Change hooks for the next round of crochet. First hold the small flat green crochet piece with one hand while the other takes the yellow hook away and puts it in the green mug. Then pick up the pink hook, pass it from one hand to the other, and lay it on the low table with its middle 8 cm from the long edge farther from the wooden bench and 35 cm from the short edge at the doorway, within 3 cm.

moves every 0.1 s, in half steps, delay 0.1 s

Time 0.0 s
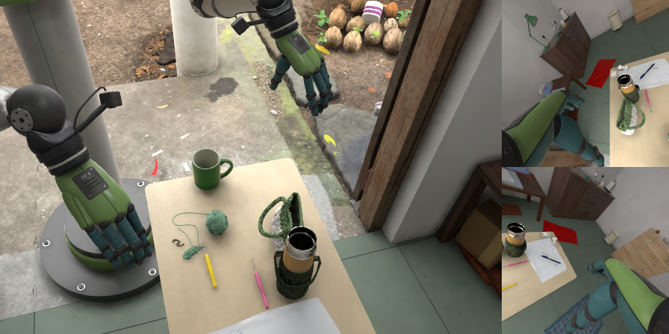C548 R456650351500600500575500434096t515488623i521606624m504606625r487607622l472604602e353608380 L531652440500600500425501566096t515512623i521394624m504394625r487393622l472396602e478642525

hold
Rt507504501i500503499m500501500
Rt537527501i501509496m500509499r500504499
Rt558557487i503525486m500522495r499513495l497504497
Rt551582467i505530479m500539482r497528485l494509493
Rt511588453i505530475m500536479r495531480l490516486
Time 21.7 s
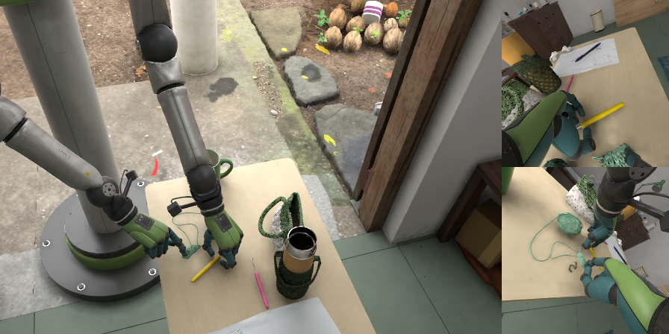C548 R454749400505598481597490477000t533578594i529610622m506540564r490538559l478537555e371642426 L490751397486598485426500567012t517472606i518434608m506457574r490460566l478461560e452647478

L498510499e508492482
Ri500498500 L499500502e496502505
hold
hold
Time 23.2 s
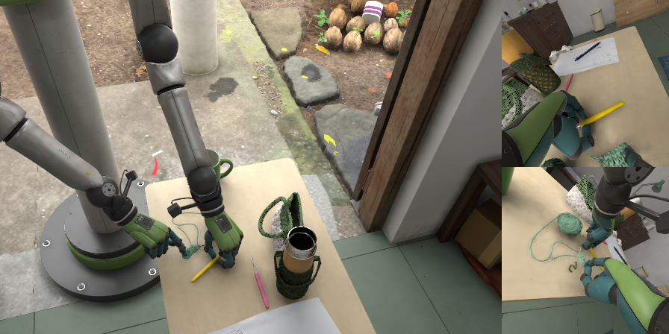C548 R454749400505598481597490477000t533578594i529610622m506540564r490538559l478537555e371642426 L490752397485598485426499567003t517467606i518441608m506457574r490460566l478461560e452647477

Lt500498500i500501500
Lt500499499i500502499
Lt501498498i501503497m500500497r500500497l501500497
Ri500497500 L500504500
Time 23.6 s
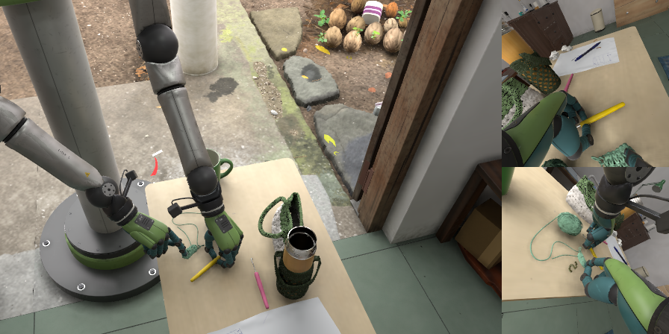C548 R454749400505598481597491477000t533578594i529610622m506540564r490538559l478537555e371642425 L490752397485598485426499567001t517466606i518443608m506457574r490460566l478461560e452647477

L500502500t501496498i501504498m500500497r500500497
Lt500497499m500500497r500500497l500500498
Lm500500497l500500498
L500502500m500500497r500500497l500500498
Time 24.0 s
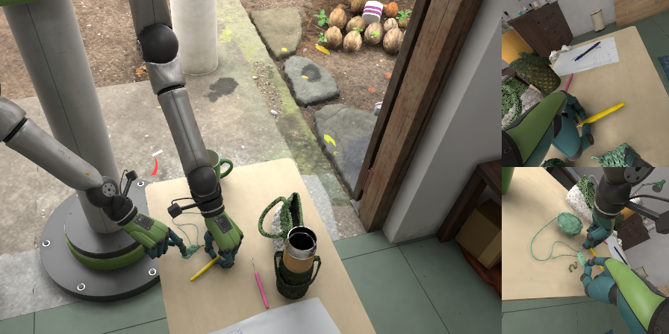C548 R454749400505598481597491477000t533578594i529610621m506540564r490538559l478537555e371642426 L490752397485598485426499567000t518465606i519444607m506457570r490460562l479461556e453647476

R498504499 Lm500500497r500499497l501499498
Ri500497502
Lm500500497l500499498
hold
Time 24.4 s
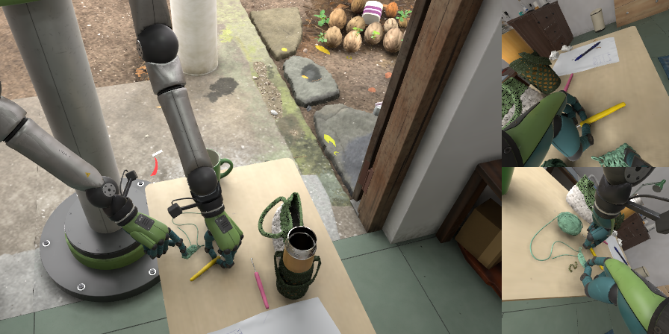C548 R454749400505598481597491477000t533578594i529610621m506540564r490538559l478537555e371642426 L490752397485598485426499567000t518465606i519445607m506457567r490459559l479460554e453647476

R498506499 Lm500499498r500499499l500499499
hold
R497504501
hold
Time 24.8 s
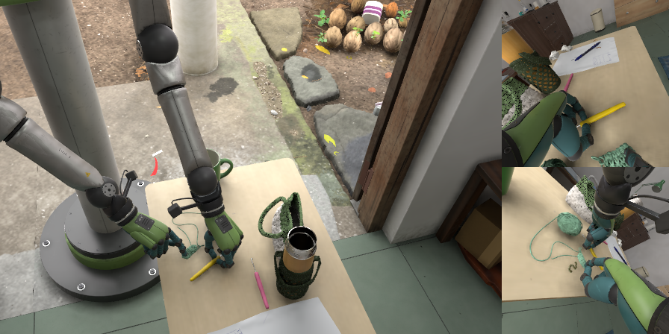C548 R454749400506598481597490477000t533578594i529609622m506540564r490538559l478537555e371642426 L490752397485598485426500567000t518465606i519445607m506456564r490458558l479459552e453647476

R498504499
hold
Ri501498500
hold
L499498502
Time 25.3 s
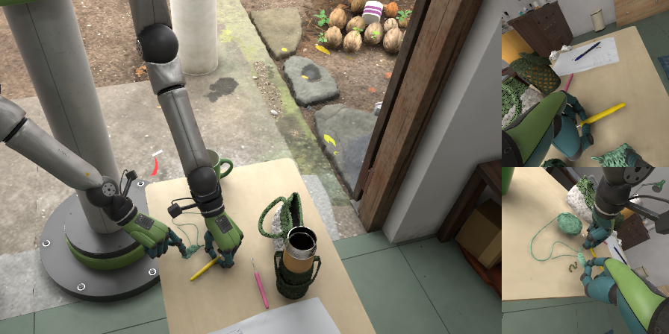C548 R454749400505598481597491477000t533578594i529610621m506540564r490538559l478537555e371642426 L490752397485598485426500567000t518465606i519445607m506456564r490458558l479459552e453647476

L499488502501500498500
L500470506503500497500
Ri500498501 L497452514506502494500
L495436534511504485500e466526588
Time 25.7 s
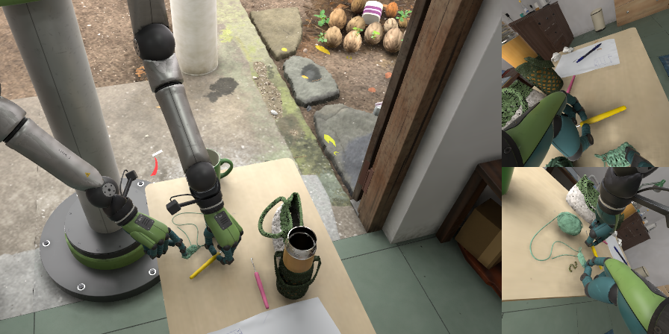C548 R454749400505598481597491477000t533578594i529610621m506540564r490538559l478537555e371642426 L490748398487598487426499567000t518465606i519445607m506456564r490458558l479459552e450649481

L492424550518506477500e479522600
L490420560522508473500e499514603
R498506499 L492424563522508472500e521504594
L491426564522508472500e542498584
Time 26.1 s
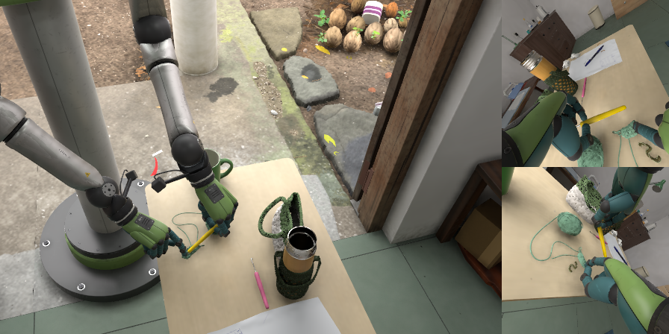C548 R454749400505598481597491477000t533578594i529610621m506540564r490538559l478537555e371642426 L489731410504600500429502570000t518465606i519445607m506456564r490458558l479459552e445653501

R497504501 L491426564524508472500e545492574
L490428566524508472500e526492561
R498504499 L492436569525508470500e507492555
L493454571525508470500
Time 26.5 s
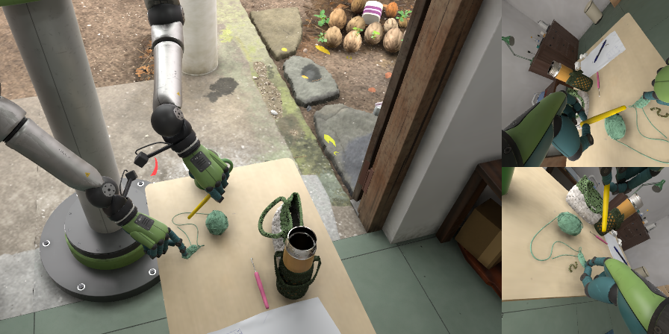C548 R454749400505598481597490477000t533578594i529610621m506540564r490538559l478537555e371642426 L487715425525595516434504575000t518465606i519445607m506456564r490458558l479459552e451652518

L492470575525508470500
L492482580525508470500
L492490580525508470500
Ri500498501 L490492579525508470500
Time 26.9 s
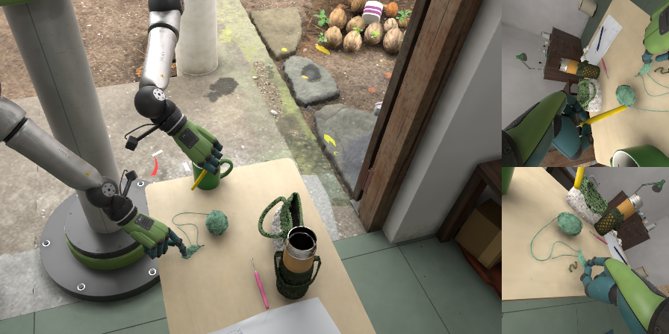C548 R454749400505598481597490477000t533578594i529610621m506540564r490538559l478537555e371642426 L485708442546583531440504580000t518465606i519445607m506456564r490458558l479459552e450650530

L490490581525508470500t501496498i500503499r499499499
L492490582524508472500e503482547
L493492571521506475500e505482542
L495496553515504480500
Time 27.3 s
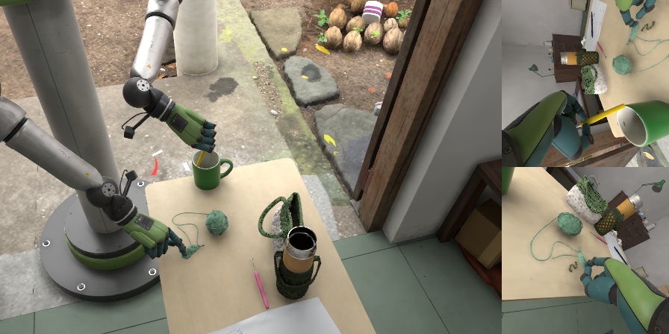C548 R454749400505598481597490477000t533578594i529610621m506540564r490538559l478537555e371642426 L484705460564565541445501584000t518465606i519445608m506456564r490458557l479459552e449647541

L495498534511504487500
L499498516
L501500504503500499500
hold
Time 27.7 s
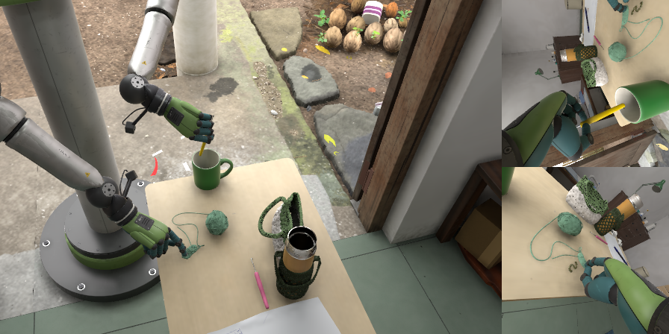C548 R454749400505598481597490477000t533578594i529610621m506540564r490538559l478537555e371642426 L483704467570557543447500585000t518465606i519445608m506456564r490458557l478459552e449645545

R498504499i501498501
hold
hold
L501514498501500498500
L501528498501500496500
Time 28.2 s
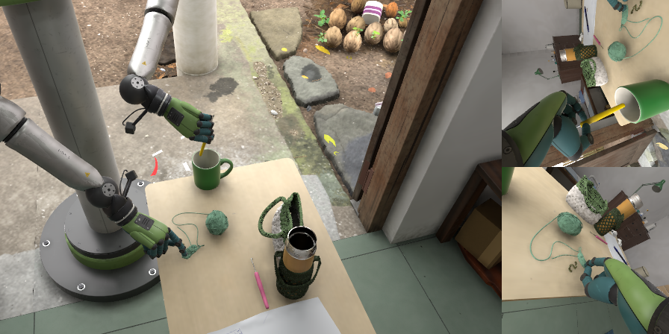C548 R454749400505598481597490477000t533578594i529610622m506540564r490538559l478537555e371642426 L483704467570557544447500585000t518465606i519445608m506456564r490458557l478459552e449645545

L501546496502500494500
Ri500499500 L502562494504500495500
L503566492504500495500
L502562494502500494500
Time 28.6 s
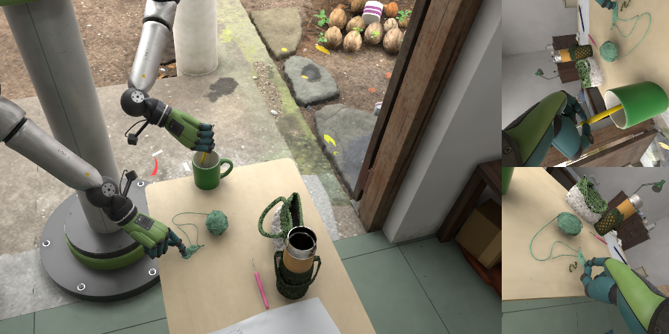C548 R454749400505598481597490477000t533578594i529610622m506540564r490538559l478537555e371642426 L483714466572553545447500585000t518465606i519445608m506456564r490458557l478459552e447647540

L499552496501500496500
L501536498503500499500
R498502499 L501522498
L500514500
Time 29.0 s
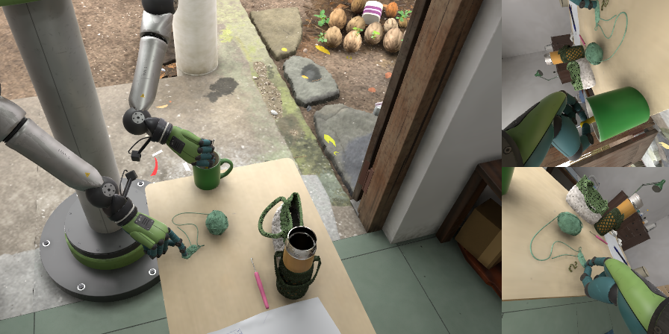C548 R453749400505598481597491477000t533578594i529610621m506540564r490538559l478537555e371642426 L484725465573550546447500585000t518465606i519445608m506456564r490458557l478459552e445650533

R500504500 L500506500
hold
L500500500
Ri500499501
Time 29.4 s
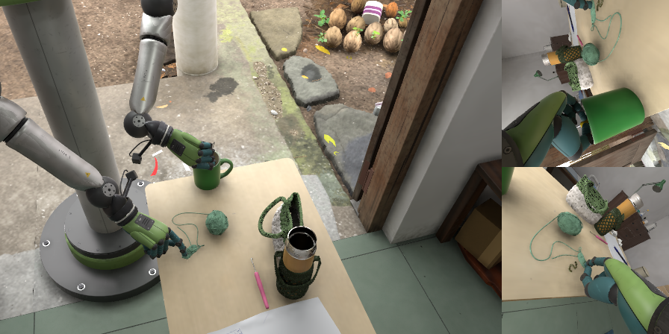C548 R454749400505598481597491477000t533578594i529610621m506540564r490538559l478537555e371642426 L484727465573550546447500585000t518465606i519445608m506456564r490458557l478459552e445650532

Lt500497499
Lt500499500i500501500
Lt500501500i500499500
Lt500502500
Lt500502500i500498500
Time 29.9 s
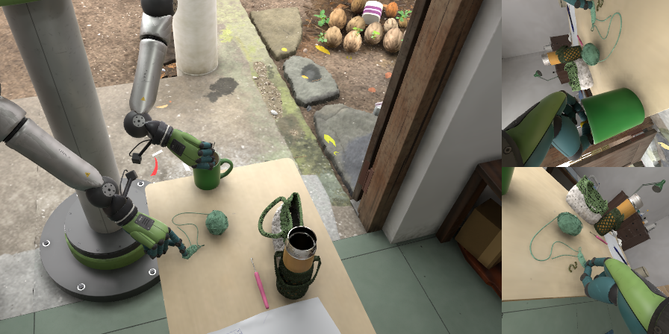C548 R454749400505598481597491477000t533578594i529610622m506540564r490538559l478537555e371642426 L484727465573550546447500585000t518465606i519444608m506456564r490458557l478459552e445650532

Lt500503500i499496500r500500501
Lt500508500i499490500m500501505r500501504l500501503
Lt499509502i498489500m500500506
Lt499506501m500500506r500500504l500500503
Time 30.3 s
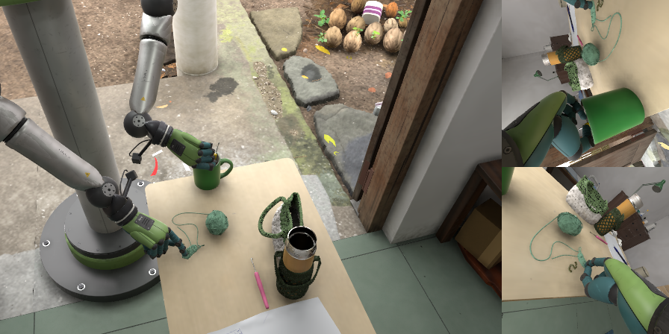C548 R454749400505598481597490477000t533578594i529610622m506540564r490538559l478537555e371642426 L484727465573550546447500585007t518469606i518440608m506456565r490458558l478459553e445650532

Ri500498500 Lm500500505r500499503l501501504
Lt500500499m500501504r500500502l501502503
Lr500500502l501501503
Lm500500502
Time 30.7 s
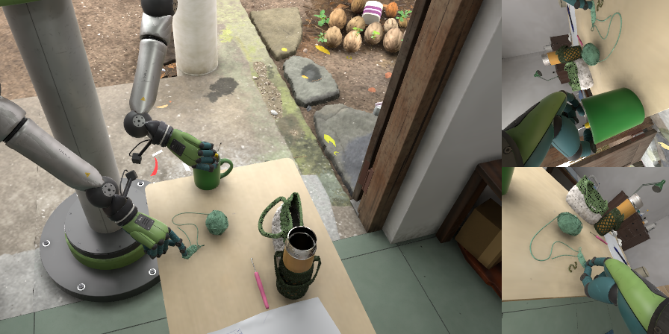C548 R454749400505598481597491477000t533578594i529610621m506540564r490538559l478537555e371642426 L484727465573550546447500585017t517475607i517431608m506457573r490458563l479460558e445650532

Lr500500501l500500501
R498504499 Lr500501501
L495492496
L487480494r500501501
L479466489r500501501
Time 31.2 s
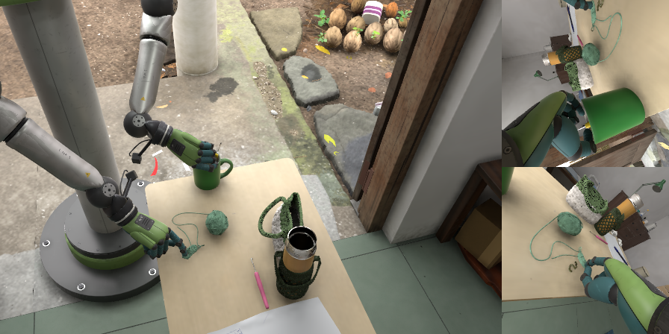C548 R454749400505598481597491477000t533578594i529610621m506540564r490538559l478537555e371642426 L483726465573550546447500585016t517475606i517431608m506457574r490459565l478461559e445650532

L472456484499500502500
L470456482497500509500e497496516
L474462483492500518500
L481470487492498525500
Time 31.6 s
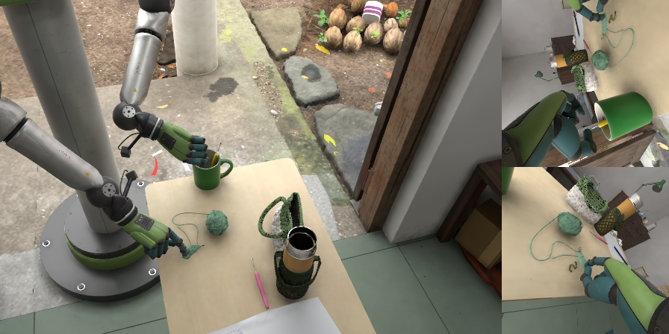C548 R454749400505598481597491477000t533578594i529610621m506540564r490538559l478537555e371642426 L478718461571553545447499585016t517475606i517431608m506457574r490460566l478461559e443650534

L481474487490498528500
Ri500498501 L481478487490498530500
L482478490489498532500
L483476488487498532500
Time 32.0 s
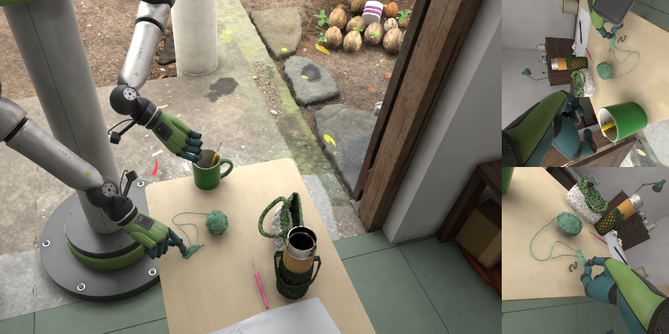C548 R454749400505598481597491477000t533578594i529610621m506540564r490538559l478537555e371642426 L473713458558570541446495584016t517475606i517431608m506457574r490460566l478461559e443648539

L483478488488498530500
Ri500497501 L485484489492498525500
L492488493494498517500
hold
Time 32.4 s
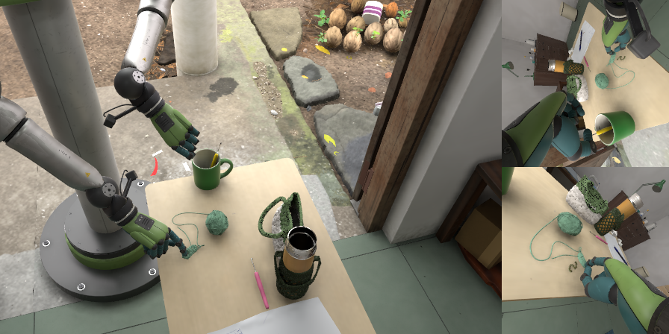C548 R454749400505598481597491477000t533578594i529610621m506540564r490538559l478537555e371642426 L469709456541584535447490584016t517475606i517431608m506457574r490460566l479461559e444647543

L500498500499500502500
Ri500497502 L500500500
hold
hold
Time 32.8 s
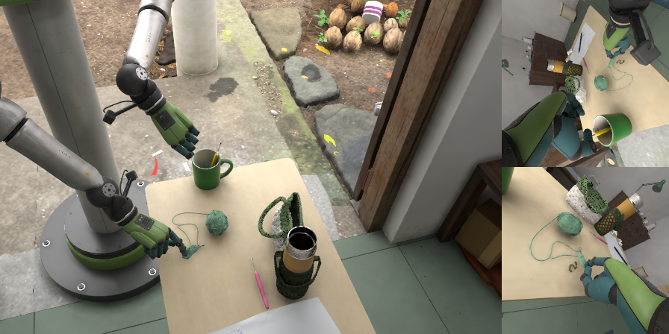C548 R454749400505598481597490477000t533578594i529610622m506540564r490538559l478537555e371642426 L468708455538586534447490584016t517475606i517431608m506457574r490460566l479461559e444646543

Ri500498501
Lt500501502i500497501m500500501
Ri500498500 Lt500511510i499484506m499495511r500501505l501500502
Lt500531515i500461507m498475533r498491529l501501515
Lt499549506i502452501m498436538r495455548l497480540
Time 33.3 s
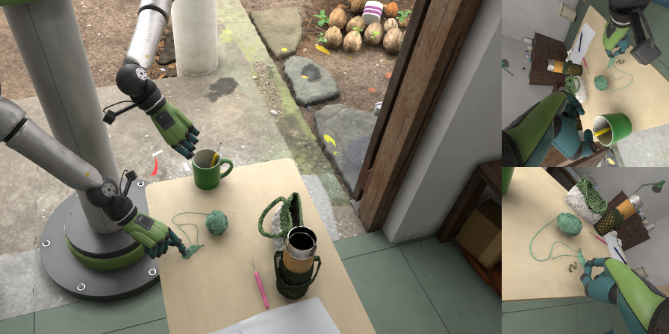C548 R454749400505598481597490477000t533578594i529609622m506540564r490538559l478537555e371642426 L468708455538586534447490584022t517478609i517427610m506456577r490460567l479461560e444646543

Lt497548491i505460494m499422521r494421537l492438539
Lt497532486i505476491m500442502r496422510l489416509
Ri500498501 Lt499515489i503489494m500473494r502455493l491435486
Li501495497m500489495r504483493l499473483
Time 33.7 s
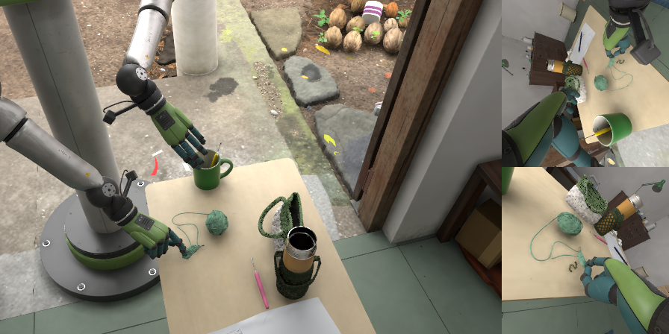C548 R454749400505598481597490477000t533578594i529610621m506540564r490538559l478537555e371642426 L468708455538586534447490584096t514529613i520375610m504381613r484390615l471406605e444646543

Lt501502497r503491495l501492491
R499498497 L505506491499500504500m500496498l501496495
R499490497 L515514480499500508500
R499478497502502501500 L530526462501498515500
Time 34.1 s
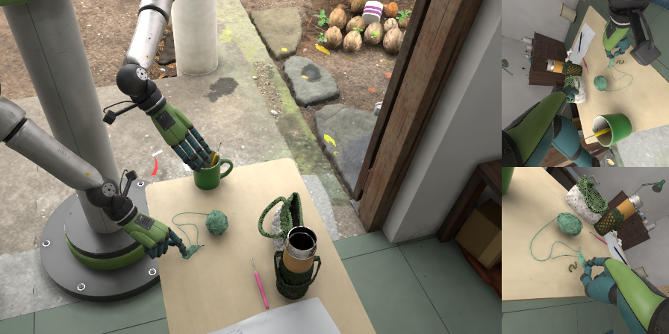C548 R454748400505598481597491477000t533578594i529609622m506540564r490538559l478537555e371642425 L468708454537587534447489584096t515536606i521370607m504370608r487370605l469376585e444646543

R498464499504506499500i500501500 L544540443500498525500e541516442
R493462496512512502500i500501499 L553546429498498531500e551514431
R492460491519518500500i500501499 L559550425498498531500e550512422
R489464490523524499500 L555550426498496531500e545508418
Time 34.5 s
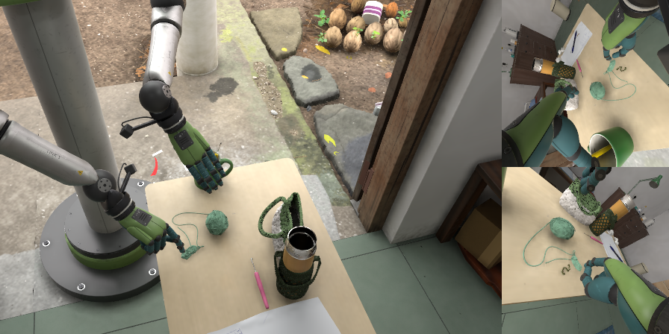C548 R453742399504599485596492472000t533578594i529609622m506540564r490538559l478537555e364639415 L477717443521591534449481584096t515536606i521370607m504369608r488369604l469375583e452650531

R487466489525526500500i500501500 L555548426496496530500
R489464488525524500500 L558544422495498528500
R490464486525524500500 L558538420497498520500
R487464487527526501500 L557530418498498512500
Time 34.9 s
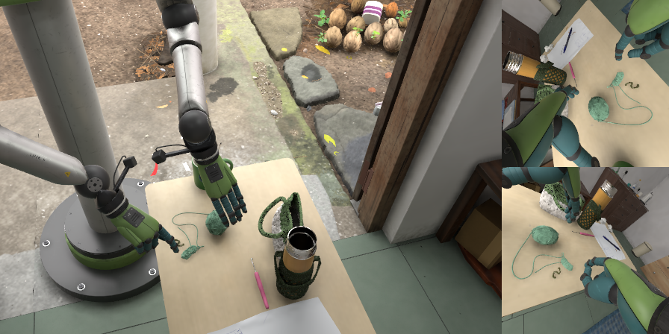C548 R450734398503600502589499454000t533578594i529610621m506540564r490538559l478537555e359635405 L489727427500594533452471583096t515536606i521370607m504369608r488369604l469375583e462650512

R487464489528526499500 L557522418
R487464487526526498500 L555522424
R487468487525524500500 L542528438
R489466488525524500500 L529532459
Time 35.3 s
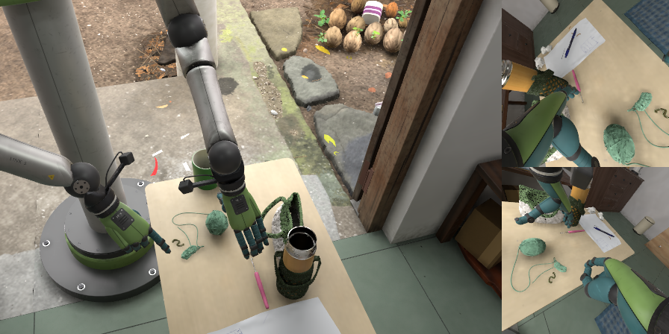C548 R447726396506597522578509439000t533578594i529610621m506540564r490538559l478537555e353631399 L501733409494594533454468583096t515536606i521370607m504369608r488369604l469375583e469646488

R489466488525526500500 L513530481
R487468489525526500500 L503520497
R487466489525524500500 L500510500
R489470490522520499500
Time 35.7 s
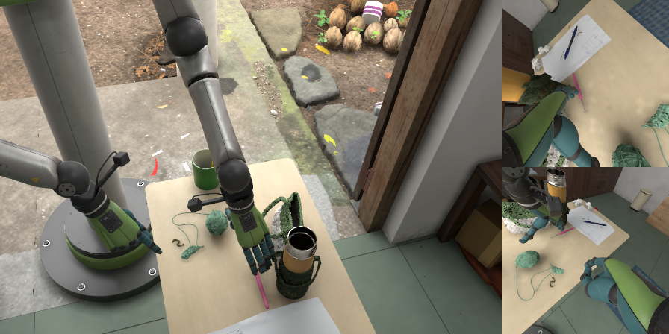C548 R445718394511592538565522428000t533578594i529610621m506540564r490538559l478537555e348628394 L505739404494594532453469583096t515536606i521370607m504369608r488369604l469375583e470641475

R491478490515516499500e485488487
R495488496511510499500
hold
hold
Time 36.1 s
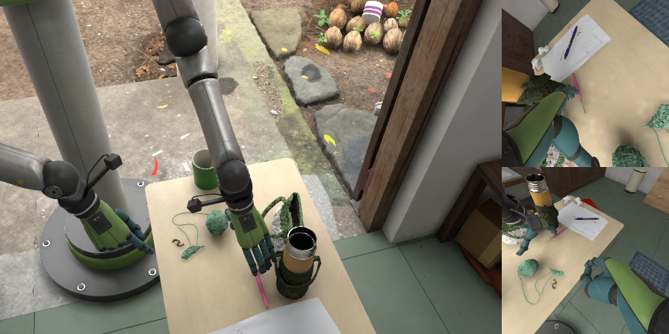C548 R443713393517586548556531424000t533578594i529610621m506540564r490538559l478537555e345625392 L505740404495595532453469583096t515536606i521370607m504369608r488369604l469375583e470641475

hold
L502504501
L502508501500502500500
L501514498
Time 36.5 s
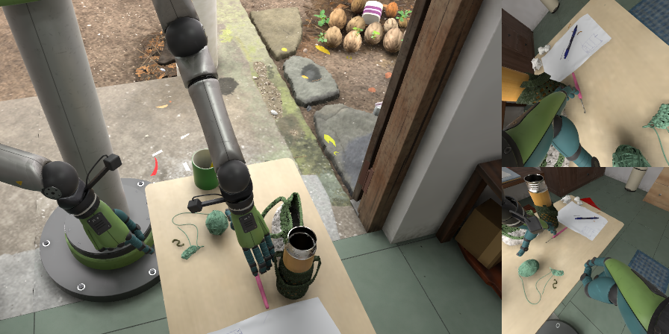C548 R443713393517586548556532424000t533578594i529610621m506540564r490538559l478537555e345625392 L506740404495595532453469583096t515536606i521370607m504369608r488369604l469375583e470641475

L501518498
L501516498
L502514501
L502510501
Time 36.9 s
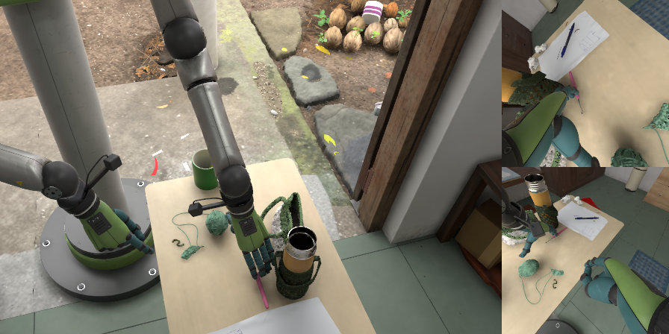C548 R443713393517586548556532424000t533578594i529610621m506540564r490538559l478537555e345625392 L506744403495595532454469583096t515536606i521371607m504369608r488369604l469375583e470639470

hold
L498504506
Li501497499
L501500504i501497499
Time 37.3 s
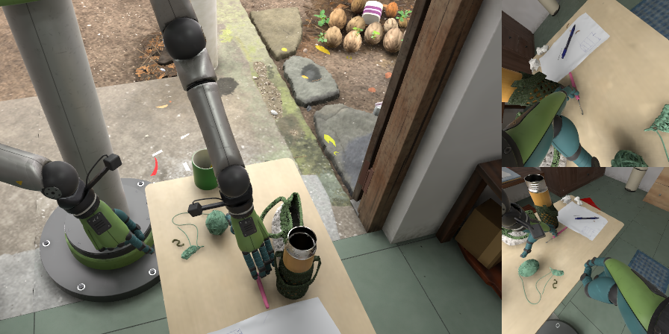C548 R443713393517586548556532424000t533578594i529610621m506540564r490538559l478537555e345625392 L506744403496595530454471584096t515536606i520371607m504369608r488369604l469375583e470639470

L501500503
hold
hold
L499500502
L499498502i501497498
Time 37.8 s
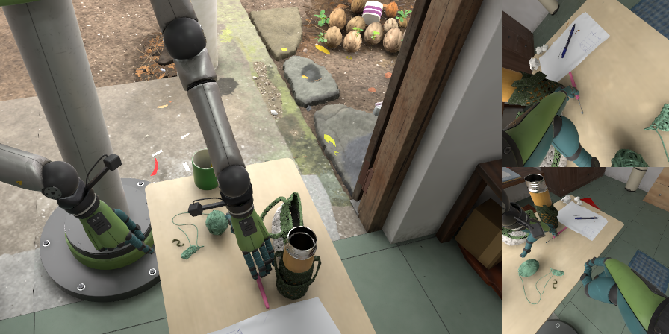C548 R443713393517586548556532424000t533578594i529610621m506540564r490538559l478537555e345625392 L506744403495595531454470584096t515536606i521371608m504369608r488369604l469375583e470639470

L498494499i500499499
L496492499i500501500
L494494498
L496498499
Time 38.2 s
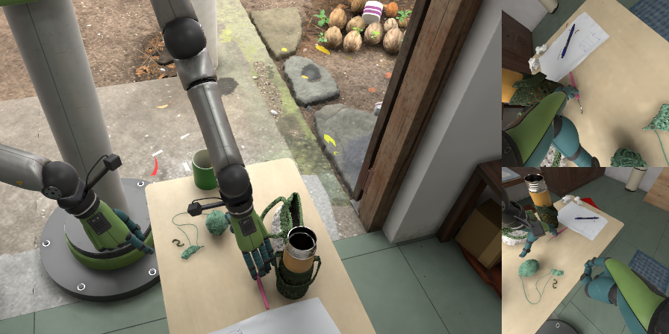C548 R443713393517586548556532424000t533578594i529610621m506540564r490538559l478537555e345625392 L505743403495595532454469583096t515536606i521369606m504369608r488369604l469375583e469639471

L496500499
hold
hold
hold
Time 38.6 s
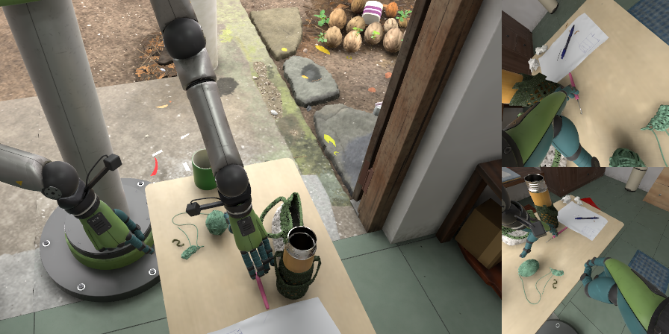C548 R443713393517586548556532424000t533578594i529610621m506540564r490538559l478537555e345625392 L505742403495595532454469583096t515536606i521370607m504369608r488369604l469375583e469640471

L500502500
L500506500
L500508500
L500512500
L499512502
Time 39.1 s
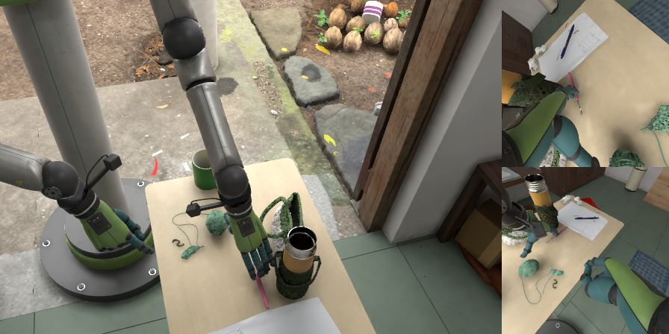C548 R443713393517586548556532424000t533578594i529610621m506540564r490538559l478537555e345625392 L505743403495595532454470583096t515536606i521370607m504370608r488369604l469375583e469639470

hold
R500500500 L498506506m500496500
L498502506
Lm501495500
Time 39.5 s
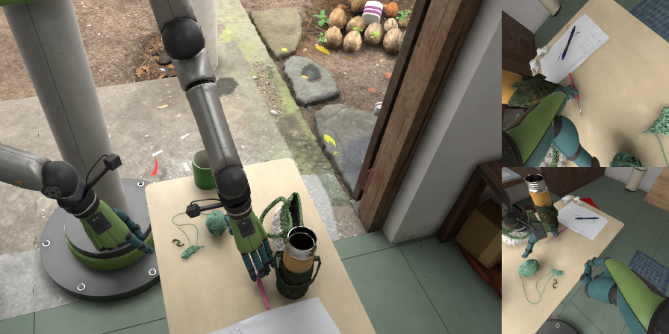C548 R443713393517586548556532424000t533578594i529610621m506540564r490538559l478537555e345625392 L505744402496595530454472584096t515536606i521370607m504373608r488369604l469375583e469639470

Lm501495499
L499502504
Lm500495499
Lm500495499
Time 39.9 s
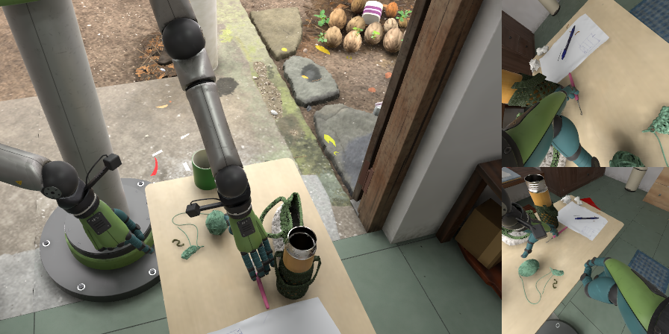C548 R443713393517586548556532424000t533578594i529610621m506540564r490538559l478537555e344625392 L505743403496595530454471584096t515536606i521370607m504371608r488369604l469375583e469639470

hold
hold
L499502502m501495499
L499498502
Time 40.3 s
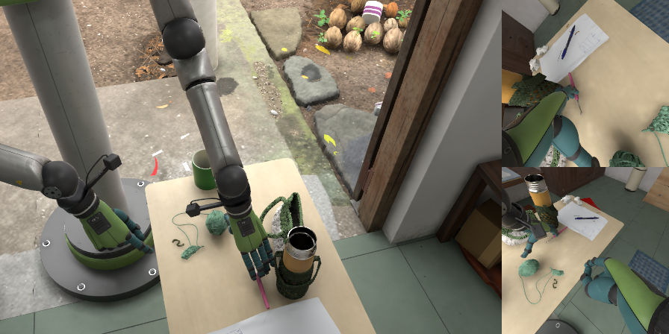C548 R443713393517586548556532424000t533578594i529610621m506540564r490538559l478537555e344625392 L505743403496595531454471584096t515536606i521370607m504370609r488369604l469375583e469639471

L501496503
L503494503
L505496504m500500499
L505498504m500503500
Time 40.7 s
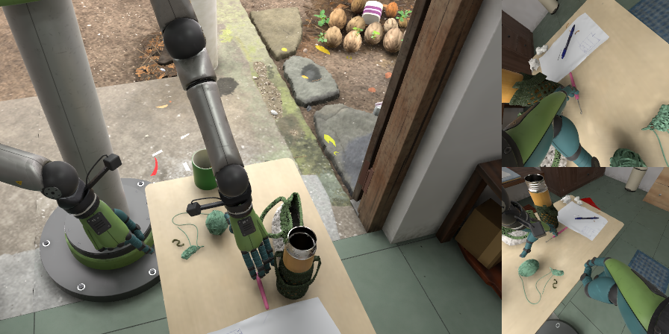C548 R443713393517586548556532424000t533578594i529610621m506540564r490538559l478537555e344625392 L505742403495595532454470583096t515536606i521370607m505366608r488369604l469375583e469640471

hold
Lm499503501
hold
hold
L500502500
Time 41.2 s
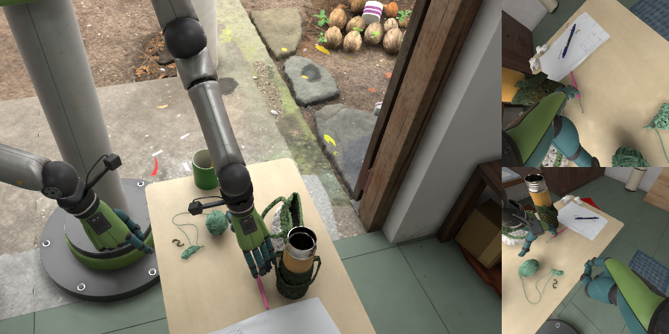C548 R443713393517586548556532424000t533578594i529610621m506540564r490538559l478537555e344625392 L506742404495595532454469583096t515536606i521370607m504370608r488369604l469375583e470640472

L500506500
L500510500
L500512500
L500512500
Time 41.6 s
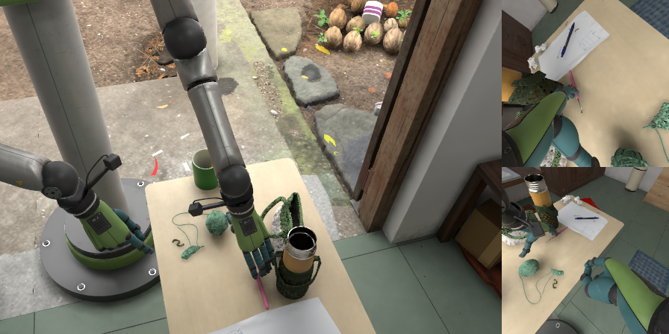C548 R443713393517586548556532424000t533578594i529610621m506540564r490538559l478537555e345625392 L506744403495595532454469583096t515536606i521370607m504370608r488369604l469375583e470639470

Li500499500
L498508506
L500504506506500502500i501497499
L500502506i502496499
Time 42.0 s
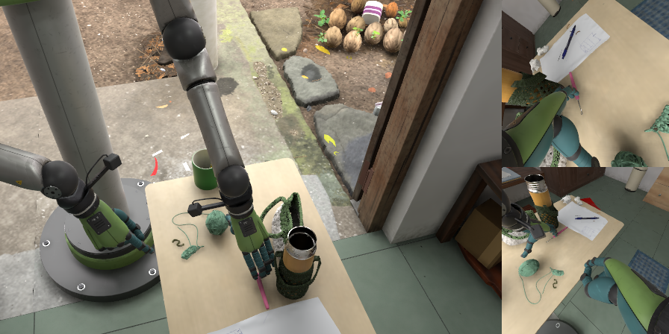C548 R443713393517586548556532424000t533578594i529610621m506540564r490538559l478537555e344625392 L506744403496595530454472584096t515536606i520372608m504370608r488369604l469375583e469639470

L499500504i502496498
L499500504
Li502497498
hold
